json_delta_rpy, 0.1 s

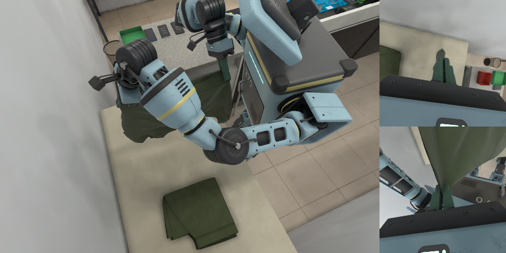R 245 61 524, -20 54 -82, 15 -81 -57, 4. L 602 130 548, 48 -11 -87, 15 -97 20, 2. Base. Camera 429 521 1041, -5 -48 -88, -99 16 -3

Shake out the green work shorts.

{"right": {"position": {"x": -6.1, "y": 28.3, "z": 4.5}, "grip": 0.05}, "left": {"position": {"x": -5.6, "y": 29.7, "z": 4.6}, "grip": 0.04}}
